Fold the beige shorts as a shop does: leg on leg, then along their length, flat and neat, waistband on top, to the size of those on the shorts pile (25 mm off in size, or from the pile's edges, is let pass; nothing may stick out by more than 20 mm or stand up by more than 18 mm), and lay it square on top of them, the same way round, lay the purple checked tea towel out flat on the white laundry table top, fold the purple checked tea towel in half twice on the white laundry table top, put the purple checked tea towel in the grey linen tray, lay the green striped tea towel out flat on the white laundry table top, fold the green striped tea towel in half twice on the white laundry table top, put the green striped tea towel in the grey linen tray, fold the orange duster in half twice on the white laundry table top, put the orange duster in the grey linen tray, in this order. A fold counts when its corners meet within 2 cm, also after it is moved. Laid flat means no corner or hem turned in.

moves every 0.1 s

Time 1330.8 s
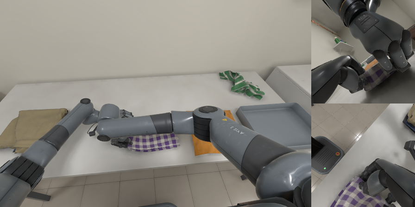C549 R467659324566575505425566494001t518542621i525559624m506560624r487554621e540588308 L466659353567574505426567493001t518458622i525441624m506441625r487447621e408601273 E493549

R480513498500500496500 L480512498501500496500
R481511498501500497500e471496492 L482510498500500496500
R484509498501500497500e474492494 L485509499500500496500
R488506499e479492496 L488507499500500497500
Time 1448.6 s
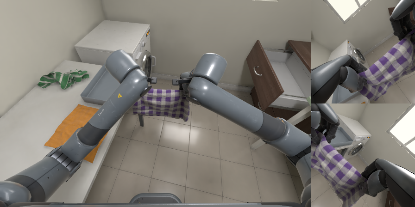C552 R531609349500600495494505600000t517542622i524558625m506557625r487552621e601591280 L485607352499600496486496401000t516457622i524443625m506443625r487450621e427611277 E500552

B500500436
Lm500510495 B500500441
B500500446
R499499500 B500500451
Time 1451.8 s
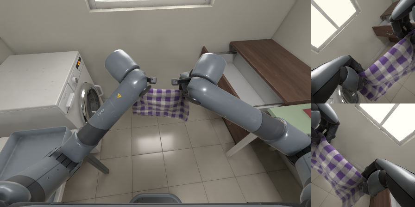C552 R530608349500600495494505600000t517542622i524558625m506557625r487552621e603591278 L485607352499600496486496401000t516457622i524443625m506443625r487450621e428611279 E500552

B569500500
B568500500
B566500500
B563500500
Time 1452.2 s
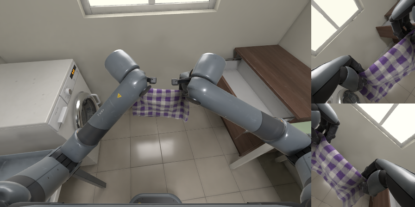C552 R530609349500600495494505600000t517542622i524558625m506557625r487552621e602591274 L485607352499600496486496401000t516457622i524443625m506443625r487450621e428611275 E500552

B561500500
B558500500
B554500500
B550500500
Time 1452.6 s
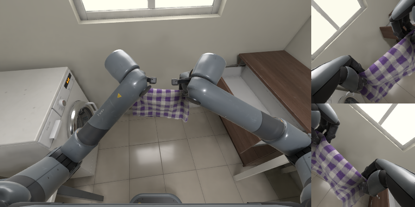C552 R530609349500600495494505600000t517542622i524558625m506557625r487552621e602591275 L485607352499600496486496401000t516457622i524443625m506443625r487450621e428611276 E500552

B545500500
B539500500
B534500499
B529500499
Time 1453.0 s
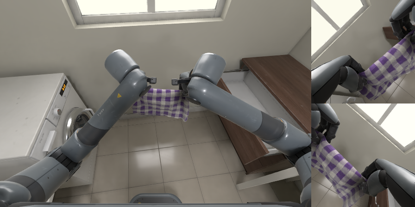C552 R530609349500600495494505600000t517542622i524558625m506557625r487552621e602591276 L485607352499600496486496401000t516457622i524443625m506443625r487450621e428611277 E500552

B524500500
B517500500
B511500500
B505500500
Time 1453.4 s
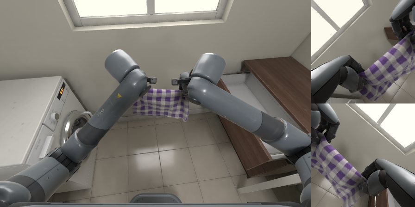C552 R530609349500600495494505600000t517542622i524558625m506557625r487552621e602591277 L485607352499600496486496401000t516457622i524443625m506443625r487450621e428611278 E500552

B502500502
B500500507
B500500514
B500500522
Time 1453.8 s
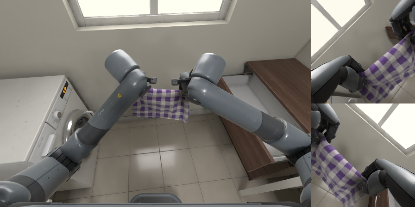C552 R530609349500600495494505600000t517542622i524558625m506557625r487552621e603591278 L484607352499600496486496401000t516457622i524443625m506443625r487450621e428611280 E500552

R498500501 L498501501 B500500528
L498500500 B500500534
B500500539
B500500544
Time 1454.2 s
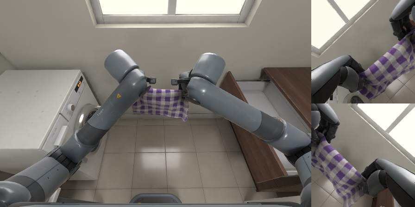C552 R530609349500600495494505600000t517542622i524558625m506557625r487552621e603591277 L484607352499600496486496401000t516457622i524443625m506443625r487450621e429611280 E500552

B500500549
L499500500 B500500554
R499499500500499500500 B500500559
B500500564
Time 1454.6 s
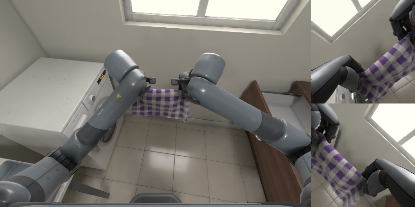C552 R530608349500600495493505600000t517542622i524558625m506557625r487552621e604591276 L484607352499600496486496401000t516457622i524443625m506443625r487450621e429611280 E500552

B500500567
B500500571
B500500575
B500500579
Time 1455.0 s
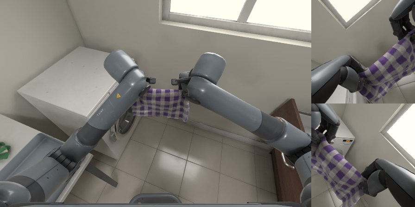C552 R530608349500600495493505600000t517542622i524558625m506557625r487552621e604591275 L484607352499600496486496401000t516457622i524443625m506443625r487450621e430611281 E500552

R499500500 L499500499 B500500581
B500500582
B500500583
B500500585
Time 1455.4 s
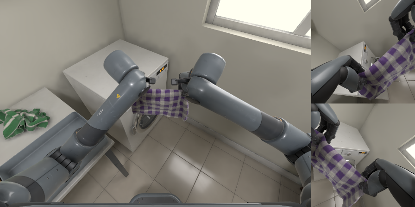C552 R530608349500600495493505600000t517542622i524558625m506557625r487552621e604591275 L484607352499600496486496401000t516457621i524443625m506443625r487450621e430611281 E500552

B500500585
B500500584
B500500584
B500500583
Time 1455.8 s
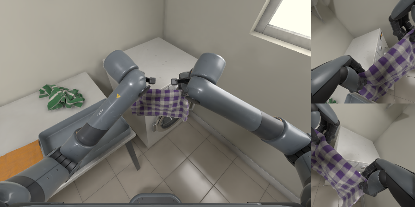C552 R530608349500600495493505600000t517542622i524558625m506557625r487552621e604591275 L484607352499600496486496401000t516457621i524443625m506443625r487450621e430611281 E500552

B500500582
B500500580
B500500577
B500500573
